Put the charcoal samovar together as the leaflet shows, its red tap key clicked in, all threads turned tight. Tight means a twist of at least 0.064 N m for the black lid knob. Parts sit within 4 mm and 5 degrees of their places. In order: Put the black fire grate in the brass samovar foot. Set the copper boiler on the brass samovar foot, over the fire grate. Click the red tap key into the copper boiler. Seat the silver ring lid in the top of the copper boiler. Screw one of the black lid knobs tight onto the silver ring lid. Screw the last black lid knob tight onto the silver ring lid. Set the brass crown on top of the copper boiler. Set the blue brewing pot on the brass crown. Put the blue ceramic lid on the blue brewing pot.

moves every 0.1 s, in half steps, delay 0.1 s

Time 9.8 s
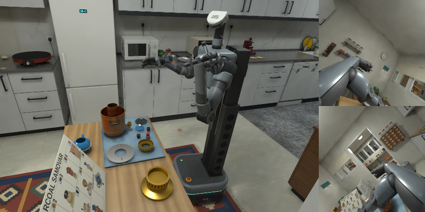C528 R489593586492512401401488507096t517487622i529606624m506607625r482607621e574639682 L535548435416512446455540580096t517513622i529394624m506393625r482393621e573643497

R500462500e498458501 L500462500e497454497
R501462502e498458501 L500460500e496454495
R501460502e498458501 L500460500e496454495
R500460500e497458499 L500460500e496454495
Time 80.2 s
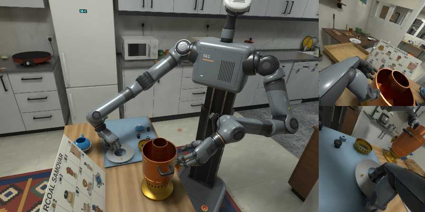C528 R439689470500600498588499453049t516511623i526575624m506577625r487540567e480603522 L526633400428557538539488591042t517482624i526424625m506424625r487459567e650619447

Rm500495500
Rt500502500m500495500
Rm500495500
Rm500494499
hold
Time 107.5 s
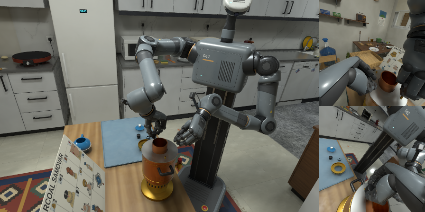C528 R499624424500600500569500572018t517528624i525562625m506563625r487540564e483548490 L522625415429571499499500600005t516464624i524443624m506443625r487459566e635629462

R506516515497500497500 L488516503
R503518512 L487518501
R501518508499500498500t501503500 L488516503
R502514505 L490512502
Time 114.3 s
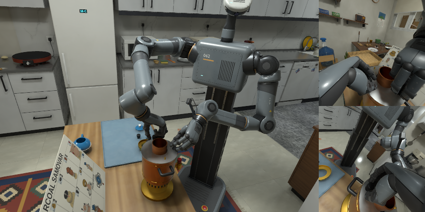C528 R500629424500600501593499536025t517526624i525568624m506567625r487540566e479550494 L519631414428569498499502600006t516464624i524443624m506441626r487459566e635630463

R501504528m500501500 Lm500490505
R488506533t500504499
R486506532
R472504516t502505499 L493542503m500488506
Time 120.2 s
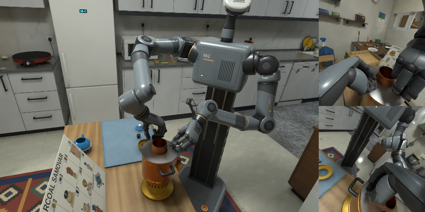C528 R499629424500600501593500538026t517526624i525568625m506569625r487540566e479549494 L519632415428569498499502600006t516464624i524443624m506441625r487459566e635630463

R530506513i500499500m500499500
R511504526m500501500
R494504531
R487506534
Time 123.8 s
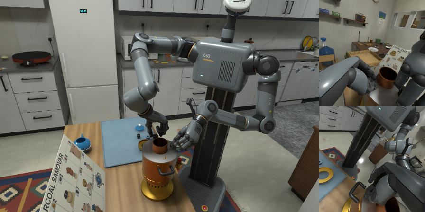C528 R501629430500600499591500541025t516526624i525568625m506567625r487540566e475547499 L519632414428569498499502600005t516464624i524443624m506443625r487459566e635630463

R481504471t500499500 L499544498
R503506466t500497500m500499499e539512450
R508506464m500497499 Lm500490505
R513506470
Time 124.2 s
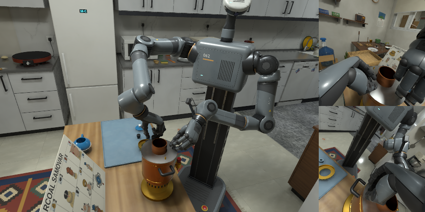C528 R497629425501600500591499541026t517527624i525568625m506571625r487540566e478549496 L519631415428569498499502600006t516464624i524443624m506441625r487459566e635630463

R527506492m500496499
R532506512m500499500 L499544498m500490505
R511504526
R492506532m500501500
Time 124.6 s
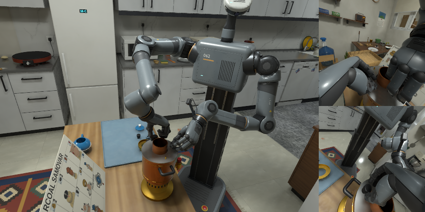C528 R503629425500600500591500541028t516523624i525568625m506567624r487540566e479549494 L519632414428569498499502600004t516464624i524443624m506444624r487459566e635630463

R486506532t501503499 Lm500486506
R481506526t502504499e503498497
R462506503t502505499e515506480 L495542502m500485506
R457504482
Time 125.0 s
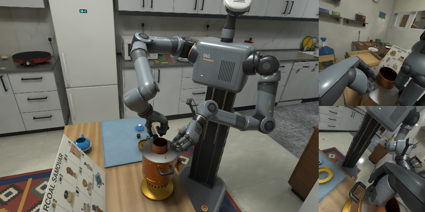C528 R501629430500600500591500541026t516525624i525568625m506568624r487540566e475547499 L519632414428569498499502600005t516464624i524443624m506443624r487459566e635630463

R479504472t500500501
R503504466t500499500 L501544497
R510506463m500496499
R513506470 Lm500490505
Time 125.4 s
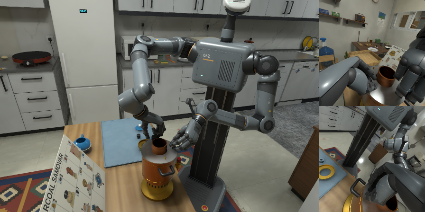C528 R497629425501600500591499541027t517526624i525568625m506571625r487540566e478549495 L519631415428569498499502600006t516464624i524443624m506440625r487459566e635630463

R527506492m500495499 L500544496
R532506512m500499500e509490492 Lm500490505
R511504526
R494504531t500502500m500501500
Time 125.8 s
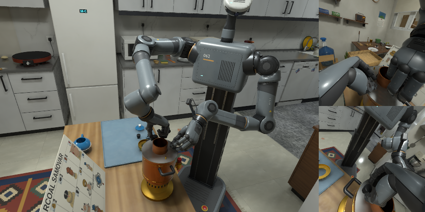C528 R503629424500600500591500541026t517524623i525568625m506566624r487540566e479549494 L519632414428569498499502600005t516464624i524443624m506443624r487459566e635630463

R488506532t500503500
R480506524t501504500m500501500
R460506504t501505500 L495542502m500486506
R458504483t501502500
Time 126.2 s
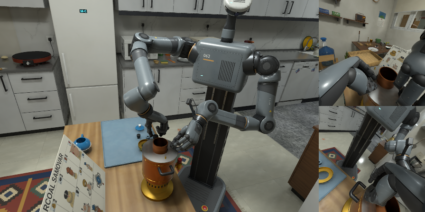C528 R500629430500600500591500541025t517526624i525568625m506567624r487540566e475547499 L519632414428569498499502600005t516464624i524443624m506443624r487459566e635630463

R481504471
R503506466t500499500e539514450 L501542497m500489506
R510506463m500496500
R513504470
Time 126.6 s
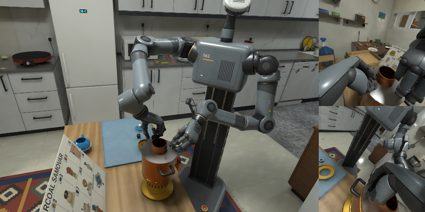C528 R497629425501600500591499540026t517526624i525568625m506571625r487540566e478549495 L519631415428569498499502600006t516464624i524443624m506441625r487459566e635630463

R528506494m500496499 Lm500490505
R530506513m500499500 L499544498
R511506526m500501500
R494504531
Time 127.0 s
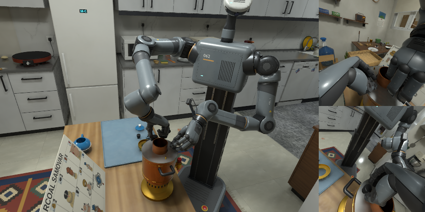C528 R503629425500600500591500541027t516523624i525568625m506567625r487540566e479549494 L519632414428569498499502600004t516464624i524443624m506444624r487459566e635630463

R486506532e500490504
R480506524t502505499
R462504503 L495542502m500486507
R458504483t500502500
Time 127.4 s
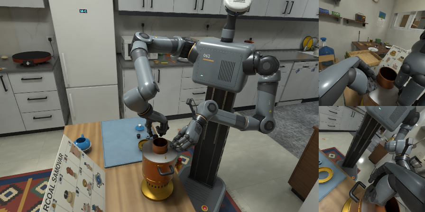C528 R500629430500600499591500541025t517526623i525568625m506568625r487540566e476546499 L519632414428569498499502600005t516464624i524443624m506443624r487459566e635630463

R479504472t500499500 Lm500487506
R507506471 L501544497m500488505
R519506479m500496499
R519506489m500496499 Lm500489505
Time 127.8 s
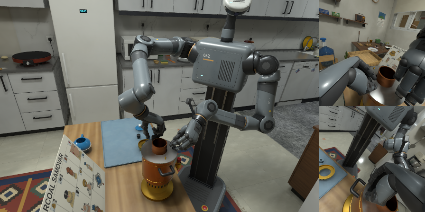C528 R498629426501600500591500541026t517526623i525568625m506570625r487540566e478549496 L519631415428569498499502600006t516464624i524443624m506441625r487459566e635630463

R510506498m500499499 Lm500489505
hold
Rm500501500
hold
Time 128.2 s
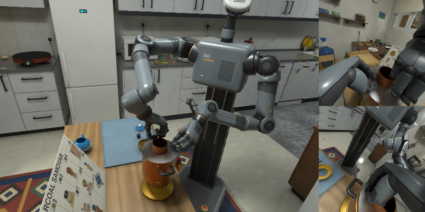C528 R501629425500600500591500540026t517525623i525568625m506567624r487540566e478549495 L519632414428569498499502600005t516464624i524443624m506442625r487459566e635630463

R500504496t500501500 Lm500488505
R511504491503498501500
R515504494
R504504509t499502500e514498483
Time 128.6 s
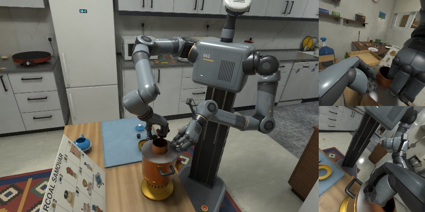C528 R502629424500600501591500541027t517524624i525568625m506568624r487540566e479549494 L519632414428569498499502600005t516464624i524443624m506443624r487459566e635630463

R491506524t499504500e505492496
R486506532
R480504524t501505500
R460504504 L495542502m500486506
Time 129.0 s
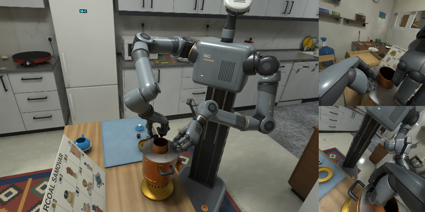C528 R501629429500600500591500541026t516525624i525568625m506568624r487540566e477547497 L519632414428569498499502600005t516464624i524443624m506443624r487459566e635630463

R455504482t501502500 Lm500487506
R483506470t501499500 L499542498m500488506
R505506465t500498500
R510506463m500495499 Lm500490506
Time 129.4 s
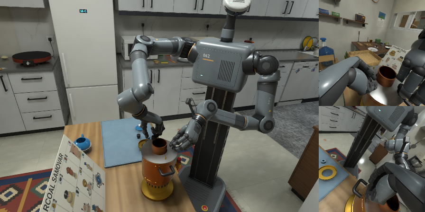C528 R496629427500600501591499541026t517527624i525568625m506572625r487540566e478549496 L519631415428569498499502600006t516464624i524443624m506440625r487459566e635630463

R513506470m500494499 L500544496m500491505
R527506492m500494499e522500475 Lm500491505
R529506511m500499500e510488493
R510504524m500501500e503488501
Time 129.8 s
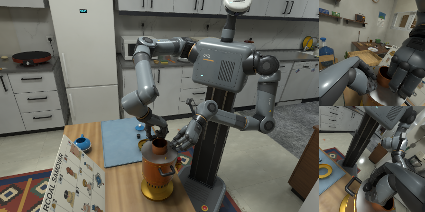C528 R502629423500600501591500541024t517526624i525568625m506566624r487540566e481550492 L519632414428569498499502600005t516464624i524443624m506443625r487459566e635630463

R492504532
R487506534t502502499
R478506525 L495542502m500487506
R460504504t502503499 Lm500486506
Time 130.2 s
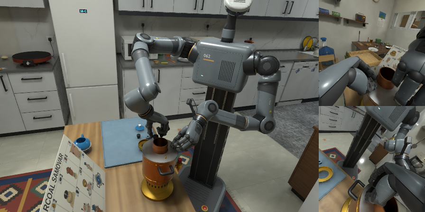C528 R501629429500600500591500541026t516524624i525568625m506567624r487540566e477547497 L519632414428569498499502600004t516464624i524443624m506444624r487459566e635630463

R457504482t500501500
R483506470
R505506465 L501544497
R510506463m500495499 Lm500490505
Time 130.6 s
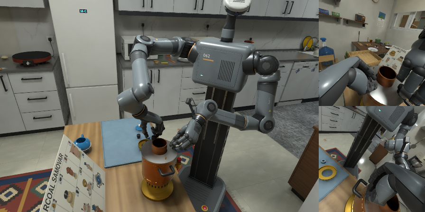C528 R496629428500600501591500541027t517526623i525568625m506571625r487540566e477549496 L519631415428569498499502600006t516464624i524443624m506441625r487459566e635630463

R513506470e538510457 L500544496m500491505
R527506492m500495499e525496472
R529506511m500498500 Lm500490505
R510506524m500501500
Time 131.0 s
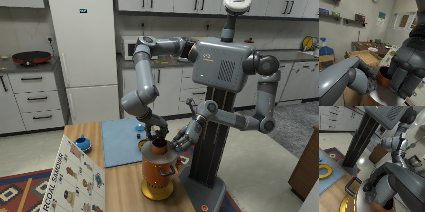C528 R502629423500600501591500541025t517526623i525568625m506566624r487540566e481549492 L519632414428569498499502600005t516464624i524443624m506443624r487459566e635630463

R491504530t500501500
R487506534 Lm500487506
R480504524t501502500
R462504503t501503500 L495542502m500486506
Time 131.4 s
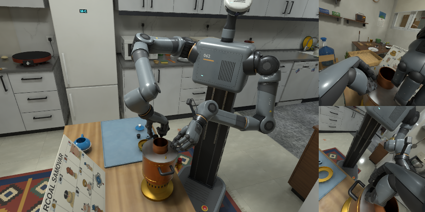C528 R502629428499600500591500541027t516524624i525568625m506568624r487540566e477547497 L519632414428569498499502600004t516464624i524443624m506444624r487459566e635630463

R457504482t500501500
R481506471
R503506466e541512449 L501544497
R510506463m500495499e543514449
